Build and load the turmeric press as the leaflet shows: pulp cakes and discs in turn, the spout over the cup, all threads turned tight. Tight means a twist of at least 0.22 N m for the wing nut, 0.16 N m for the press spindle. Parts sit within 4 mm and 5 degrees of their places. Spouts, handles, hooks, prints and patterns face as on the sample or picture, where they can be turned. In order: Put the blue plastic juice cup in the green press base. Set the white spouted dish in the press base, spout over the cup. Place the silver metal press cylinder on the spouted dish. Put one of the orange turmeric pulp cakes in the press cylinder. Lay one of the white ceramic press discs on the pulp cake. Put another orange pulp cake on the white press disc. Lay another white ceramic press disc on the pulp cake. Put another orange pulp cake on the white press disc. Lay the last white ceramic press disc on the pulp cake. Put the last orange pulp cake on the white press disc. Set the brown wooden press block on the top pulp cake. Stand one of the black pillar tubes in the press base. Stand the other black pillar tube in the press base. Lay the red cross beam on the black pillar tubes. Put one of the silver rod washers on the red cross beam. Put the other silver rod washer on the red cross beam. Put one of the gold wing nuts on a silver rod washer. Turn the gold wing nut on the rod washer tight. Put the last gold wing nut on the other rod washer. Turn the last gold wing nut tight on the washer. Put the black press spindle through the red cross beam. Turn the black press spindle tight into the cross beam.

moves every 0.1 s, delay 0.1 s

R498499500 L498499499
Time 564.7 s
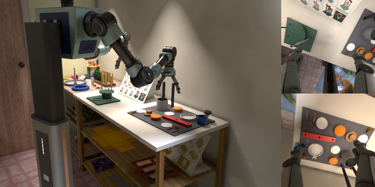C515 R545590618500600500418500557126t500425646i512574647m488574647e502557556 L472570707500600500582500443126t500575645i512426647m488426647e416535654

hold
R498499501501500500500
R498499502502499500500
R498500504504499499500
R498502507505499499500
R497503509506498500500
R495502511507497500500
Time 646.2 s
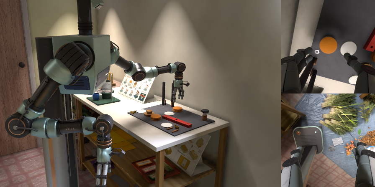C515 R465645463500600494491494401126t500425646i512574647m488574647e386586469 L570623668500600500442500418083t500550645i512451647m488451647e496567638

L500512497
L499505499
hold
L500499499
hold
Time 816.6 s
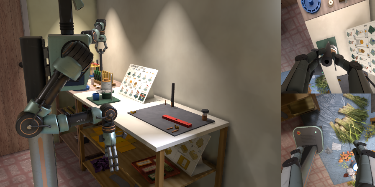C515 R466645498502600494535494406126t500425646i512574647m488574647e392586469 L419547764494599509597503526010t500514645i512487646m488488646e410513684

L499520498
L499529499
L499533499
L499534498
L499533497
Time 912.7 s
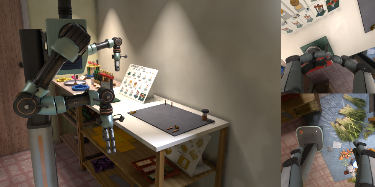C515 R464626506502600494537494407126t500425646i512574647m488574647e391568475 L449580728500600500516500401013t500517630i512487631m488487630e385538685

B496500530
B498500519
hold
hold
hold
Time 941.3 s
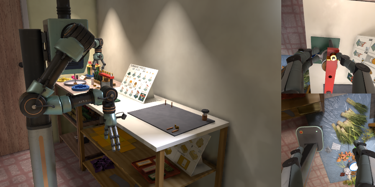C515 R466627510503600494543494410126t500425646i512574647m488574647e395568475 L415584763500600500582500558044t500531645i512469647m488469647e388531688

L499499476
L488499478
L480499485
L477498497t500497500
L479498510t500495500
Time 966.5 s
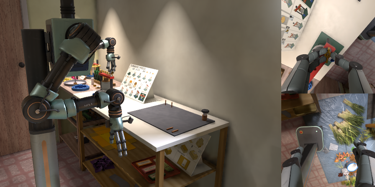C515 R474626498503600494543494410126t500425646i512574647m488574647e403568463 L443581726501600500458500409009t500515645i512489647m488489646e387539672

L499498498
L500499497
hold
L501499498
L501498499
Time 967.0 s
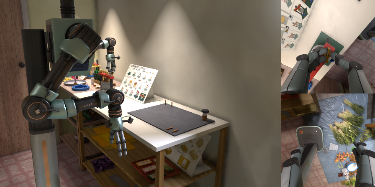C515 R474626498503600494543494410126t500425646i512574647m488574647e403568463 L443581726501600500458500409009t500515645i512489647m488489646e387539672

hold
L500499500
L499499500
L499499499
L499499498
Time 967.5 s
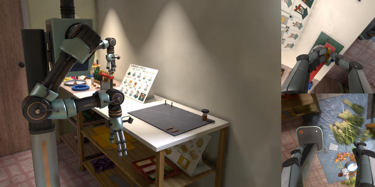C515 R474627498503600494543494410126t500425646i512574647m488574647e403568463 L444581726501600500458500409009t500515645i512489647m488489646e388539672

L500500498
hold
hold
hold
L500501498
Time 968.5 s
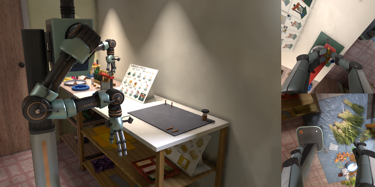C515 R474626498503600495543494410126t500425646i512574647m488574647e403568463 L444585726501600500458500409009t500515645i512490646m488489646e387540671

L500499498
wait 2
Lt500494498i500503500m500503500
Lt500498499i500501500m500501500
Lt500501500i500499500m500499500
Lt500502500i500498499m500498499
Lt500504500i500497499m500497499
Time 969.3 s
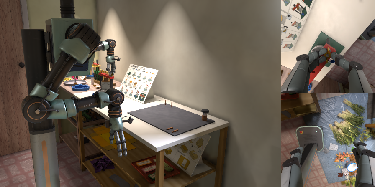C515 R474626498503600494543494410126t500425646i512574647m488574647e403568463 L444585726501600500458500409011t500516645i512488646m488488646e387540671

Lt500504500i500496500m500495500
Lt500512500i500486500m500486500
Lt500514500i500483500m500483500
Lt500511500i500486500m500487500
hold
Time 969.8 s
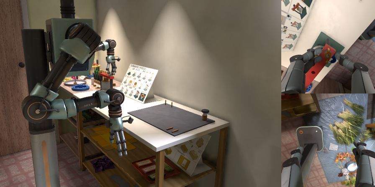C515 R474626498503600494543494410126t500425646i512574647m488574647e403568463 L444585726501600500458500409041t500530646i512472646m488472646e387540671

hold
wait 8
L500498499
L500497499
L501496501
L501495504
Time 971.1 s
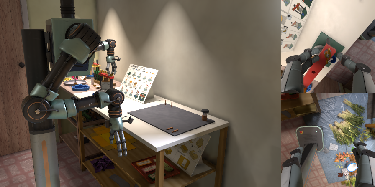C515 R474626498503600494543494410126t500425646i512574647m488574647e403568463 L444584726501600500458500409046t500532646i512470646m488470646e388540671

L496496512
L492497520
L496498523
L505499521
L515499514
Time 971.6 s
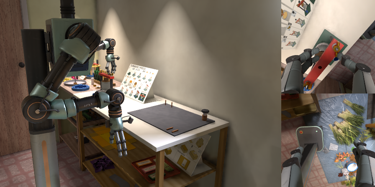C515 R474626498503600494543494410126t500425646i512574647m488574647e403568463 L443584735501600499458500409048t500534646i512470646m488470646e398539672

L522499505
L523499493t500496499
L522499482t500496499
L510499476t500498500
L496499475
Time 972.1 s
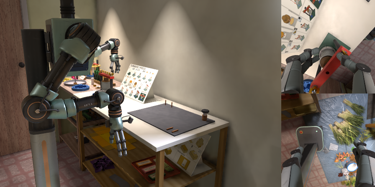C515 R474626498503600494543494410126t500425646i512574647m488574647e403568462 L452584734501600500457500410043t500529645i512469646m488470646e404541671

L483499481t500503501
L476499490t500504501
L477499502t500505501
L481499513
L491499521t500503500
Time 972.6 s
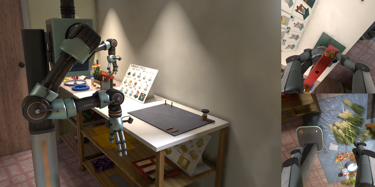C515 R474626498503600495543494410126t500425646i512574647m488574647e403568463 L444584730501600500458500409046t500532646i512469646m488470646e391540672

L501499523t500501500
L513499517
L521499509t500497500
L523499496t500495499
L523499485
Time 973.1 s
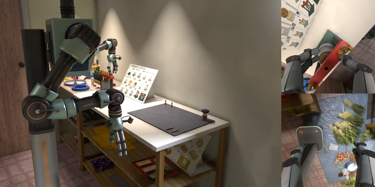C515 R474626498503600494543494410126t500425646i512574647m488574647e403568463 L447584739500600500458500409049t500535646i512469646m488470646e406539672

L513499477t500498500
L501499474
L487499478
L478499487t500503501
L476499500t500504501
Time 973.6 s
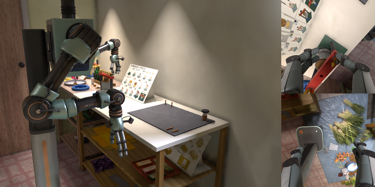C515 R475627498503600495543494410126t500425646i512574647m488574647e403568462 L449584729500600500457501410043t500529645i512469646m488470646e394542671

L479499511
L488499519t500503500
L498499522
L511499518
L519499511
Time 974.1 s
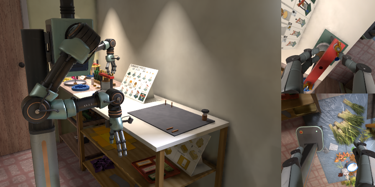C515 R474626498503600494543494410126t500425646i512574647m488574647e403568463 L443584736501600499458500409050t500536646i512469646m488470646e399539672

L523499500t500496499
L523499488t500495499
L517499478
L505499474
L490499477t500502501
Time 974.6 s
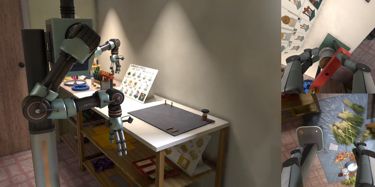C515 R475627498503600494543494410126t500425646i512574647m488574647e403568462 L452584733500600500457500410043t500529645i512469646m488470646e403542671

L480499485t500503501
L476499496t500504501
L477499507
L486499517t500504501
L496499522
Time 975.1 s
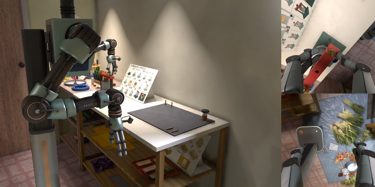C515 R474626498503600494543494410126t500425646i512574647m488574647e403568463 L443584731501600500458500409047t500533646i512469646m488470646e392540672

L508499520
L517499514t500497500
L522499503
L524499491t500494499
L520499480
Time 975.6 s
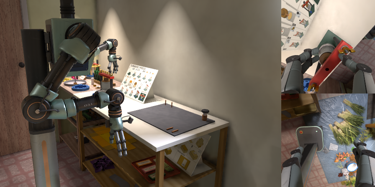C515 R474626498503600494543494410126t500425646i512574647m488574647e403568463 L448584738501600500457500410047t500533646i512469646m488470646e406539672

L508499475
L493499476
L482499481t500503500
L476499493
L476499505t500504500
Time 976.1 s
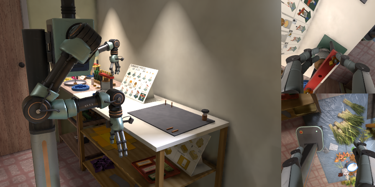C515 R474627498503600495543494410126t500425646i512574647m488574647e403568463 L448585728500600500457501409043t500529645i512469646m488470646e393542671

L484499515t500504501
L493499518
L498499506500505500500
L499499490500511500500
L499498484500513500500t500498500
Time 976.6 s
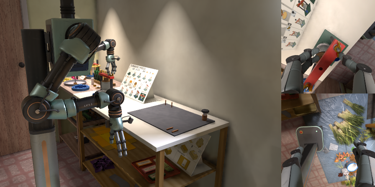C515 R475627498503600494543494410126t500425646i512574647m488574647e403568463 L443585733501600500454500411048t500535646i512469646m488470646e392540672

L501498484500513500500t500498499
L503500486501513500500
L503503488500512500500t500499500
L502503492500507500500
hold
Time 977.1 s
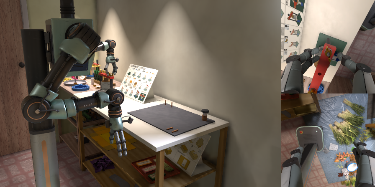C515 R474627498503600494543494410126t500425646i512574647m488574647e403568463 L443586726500600500435500424046t500532645i512469646m488470646e387541671

hold
hold
hold
Lt500495500i500504501m500503501
Lm500504501
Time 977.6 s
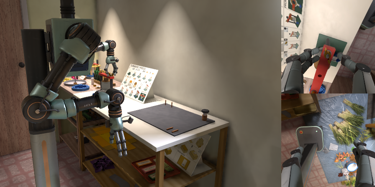C515 R474626498503600494543494410126t500425646i512574647m488574647e403568463 L443586726500600500434500425045t500531646i512470646m488470646e387541671

Lt500495500i500505500m500504500
Lt500494500i500506500m500505500
Lt500495500i500506500m500506500
Lt500495500i500506500
Lt500494500i500506500m500505500
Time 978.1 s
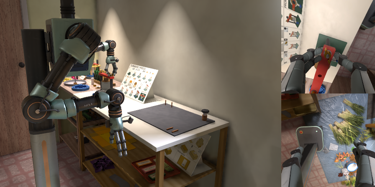C515 R474626498503600494543494410126t500425646i512574647m488574647e403568463 L443586726500600500434500425029t500523646i512478647m488477647e387541671

Lt500495500i500506500m500506500
Lt500495500i500506500m500506500
Lt500495500i500506500m500506500
Lt500495500i500506500m500506500
Lt500495500i500501500m500506500
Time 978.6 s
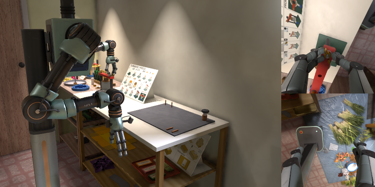C515 R474626498503600494543494410126t500425646i512574647m488574647e403568463 L444586726500600500434500425014t500516646i512485647m488485647e387541671

Lt500499500m500506500
Lm500506500
Lt500494498i500507498m500504499
Lt500484493i500514495m500510495
Lt500480491i500516493m500513493
Li500515494
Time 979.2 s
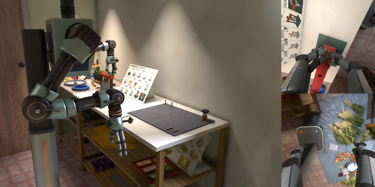C515 R474626498503600494543494410126t500425646i512574647m488574647e403568463 L443586726500600500434500425008t500513646i512487647m488490647e387541671

L499498498500504500500t500480490i500517493m500514493
L500498498500520500500t500478488i500518492m500516492
L500498498500538500500t500476487i500520491m500518491
L500498498500546500500
L500498498500548500500m500517492
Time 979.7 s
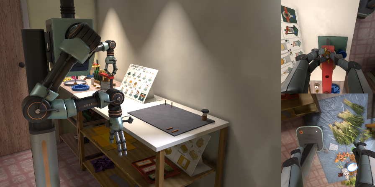C515 R474626498503600494543494410126t500425646i512574647m488574647e403568462 L443586726500600500408500460007t500512645i512487647m488490646e387541671

L501497497500550500500
L501497496500546500500
L501497495500534500500i500522490m500513494
L500497495500520500500i500524490m500510495
L500498495499510500500
